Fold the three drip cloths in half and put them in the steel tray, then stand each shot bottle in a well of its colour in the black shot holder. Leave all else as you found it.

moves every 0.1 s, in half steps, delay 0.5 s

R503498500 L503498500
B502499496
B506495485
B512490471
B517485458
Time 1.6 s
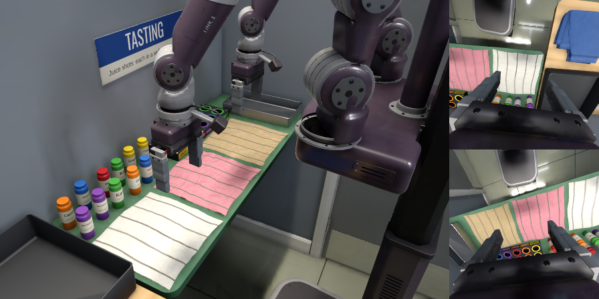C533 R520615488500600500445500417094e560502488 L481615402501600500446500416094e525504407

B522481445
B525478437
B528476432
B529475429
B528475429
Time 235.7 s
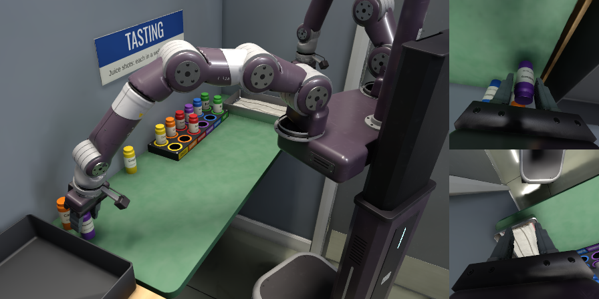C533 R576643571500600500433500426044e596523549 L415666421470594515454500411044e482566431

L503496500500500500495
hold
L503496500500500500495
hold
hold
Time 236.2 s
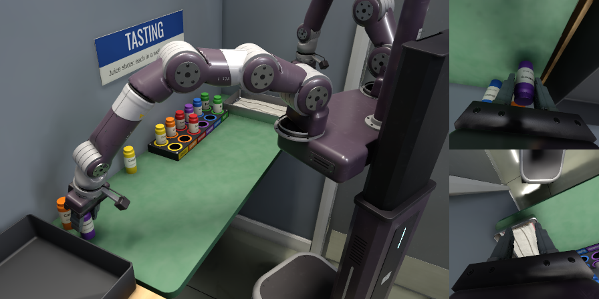C533 R576643571500600500433500426044e596523549 L415666421469594516454500411039e482567431

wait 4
L502496499
L502494499
L503492500
L503490500
L503490500
L502488499
L502488499
L502488499
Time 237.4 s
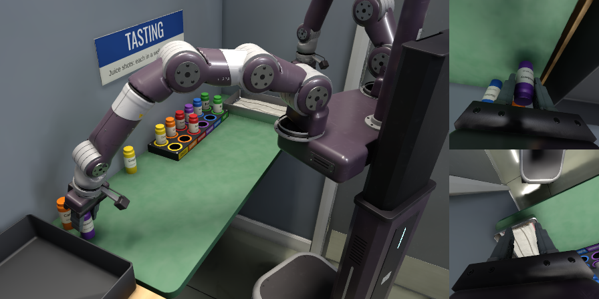C533 R576643571500600500433500426044e596523549 L415666421469594516454500411036e482566431

L503482500
L504474499
L504468499
L503462500
L503456500
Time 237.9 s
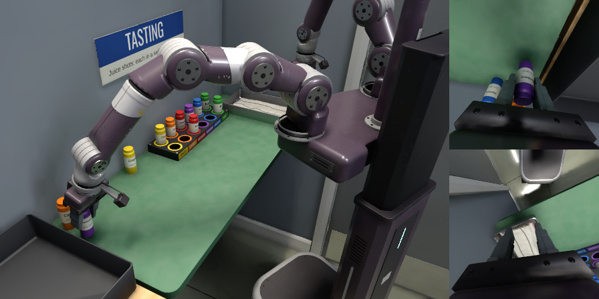C533 R576643571500600500433500426044e596523549 L415664421469594516454500411036e482565431

L502448503
L505438514
L505432526
L507440540
L512456546502500499500
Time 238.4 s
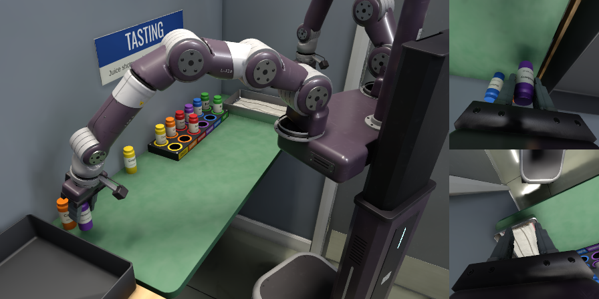C533 R576643571500600500433500426044e596523549 L415657421469594516454500411036e484560431

L516472551
L519488556
L521494562
L524494565
L527492570
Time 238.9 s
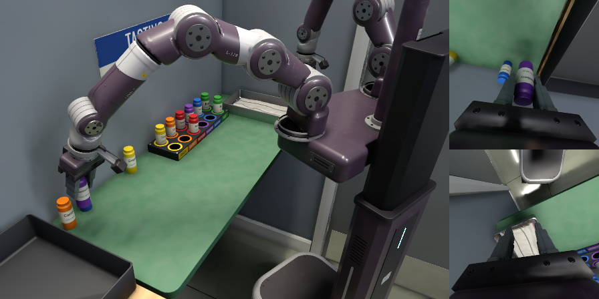C533 R576643571500600500433500426044e596523549 L416642426469594515454500411036e488549436

L527492572
L529494576
L532496579
L531494582
L534494585
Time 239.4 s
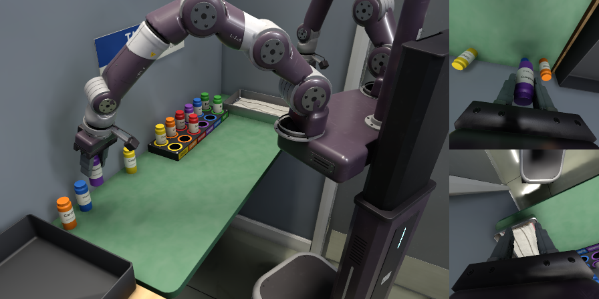C533 R576643571500600500433500426044e596523549 L420638442470594516455500411036e491541445

L538494587
L538494587
L538496587
L538496587
L538494587
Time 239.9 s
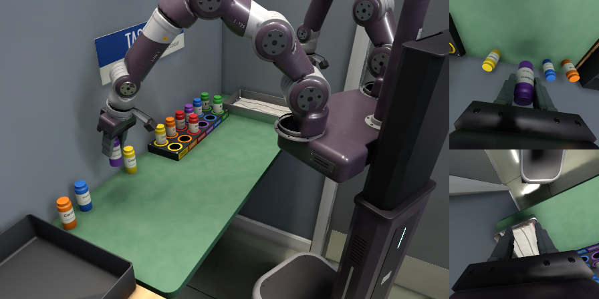C533 R576643571500600500433500426044e596523549 L428637464470594516455500411036e496535456

L539494586
L540496583503502500500
L541496584
L541496582
L542498579
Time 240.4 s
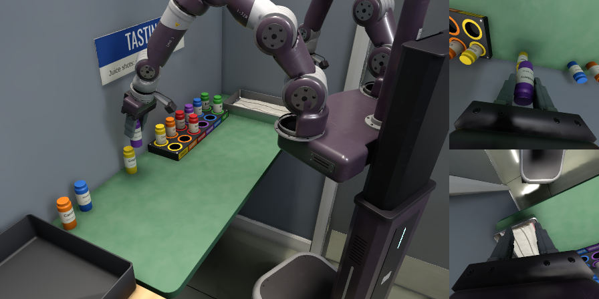C533 R576643571500600500433500426044e596523549 L437637488470594515455500411036e501532469

L545498576
L548498577
L551498577
L553500577
L555500573502500499500
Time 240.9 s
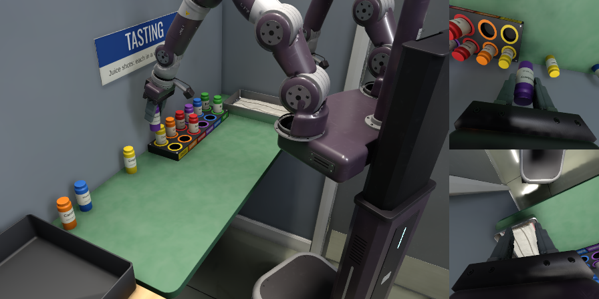C533 R576643571500600500433500426044e596523549 L448637511469594516454500411036e506530482

L555502573
L555504569
L551504564
L546504558
L542508549
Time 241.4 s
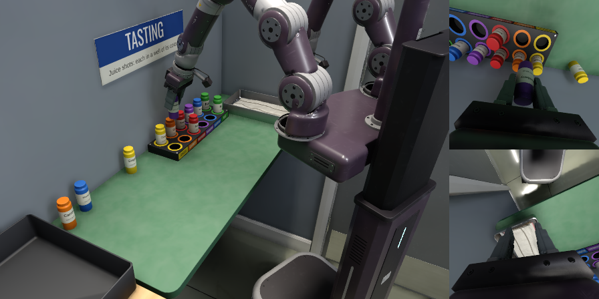C533 R576643571500600500433500426044e596523549 L460637533469594515455499411036e513531493

L536520541
Re498502501 L530532533e502522536
L520542523
L512548513502502499500
L508544504
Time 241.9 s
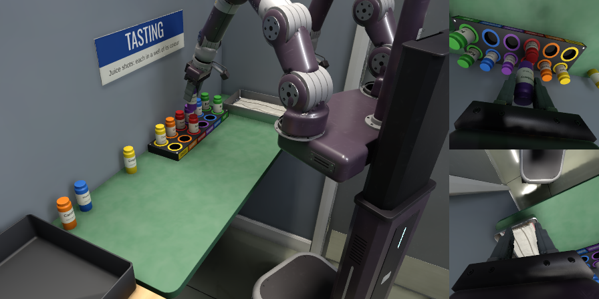C533 R576643571500600500433500426044e596523549 L474638552469594515455500411036e520535503

L504536499
L502528496
L502520499
L502512499
L500508497
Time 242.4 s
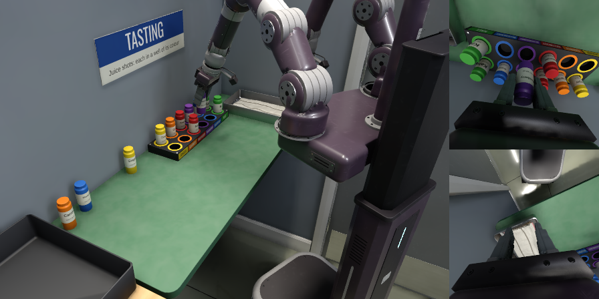C533 R576643571500600500433500426044e596523549 L480648560469594515455500411036e521541512

hold
hold
hold
hold
hold
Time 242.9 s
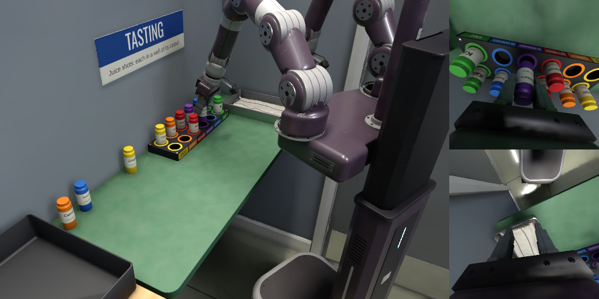C533 R576643571500600500433500426044e596523549 L481656560469594516454500411036e520546515

L500498497
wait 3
L503500498
L503502498
L503506498
L502510496
L502510496
L502510499
